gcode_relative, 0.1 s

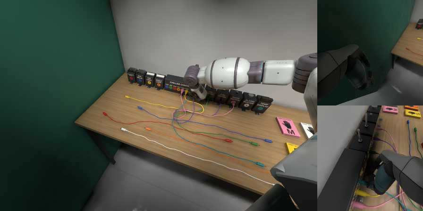R 660 -565 35, 51 -6 -86, -72 -57 -39, 0, tips 23 46 133, 27 72 136, 9 55 80. L 538 418 440, -14 -17 -98, -97 -19 17, 6, tips 24 -39 133, 26 -78 135, 9 -54 93. Base. Head -27 47. Camera 180 -36 655, 61 -31 -73, -45 -89 0

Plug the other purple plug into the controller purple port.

T1 G91 G1 X1.5 Y-1.4 Z0.2
T2 G91 G1 X0.0 Y0.0 Z0.0 A0.0 B0.0 C0.0 S6.4
